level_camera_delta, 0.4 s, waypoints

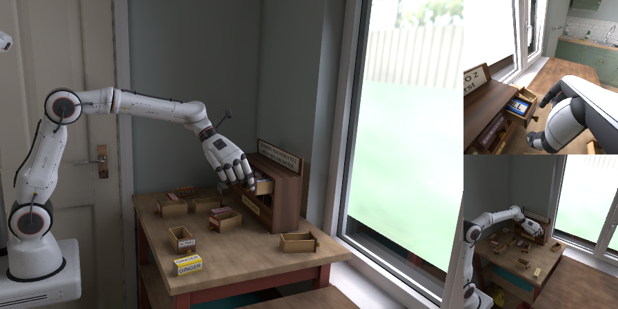R 58 412 1235, 41 89 20, 44 0 -90, 43, tips 22 22 177, 21 110 178, 9 62 98, -14 58 87, -31 56 79. Base. Camera 600, 1 25 97, 100 -3 0

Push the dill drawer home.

R461517517500479501501t500499500i500500500m500500507r500500504l501500503 B500500500
